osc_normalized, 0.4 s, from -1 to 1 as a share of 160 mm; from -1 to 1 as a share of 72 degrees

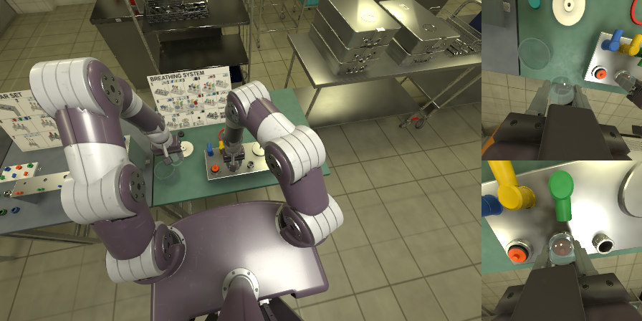R 412 -60 87, 0 1 -100, 0 -100 -1, 45. L 416 181 224, 1 -1 -100, 0 -100 1, 45. Base. Camera 7 -12 889, 46 -9 -88, -20 -98 0

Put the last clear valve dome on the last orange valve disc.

[0.000, 0.002, -0.007, -0.008, 0.002, 0.000, -0.82, 0.000, 0.000, 0.000, 0.000, 0.000, 0.000, 0.24, 0.000, 0.000, 0.000]
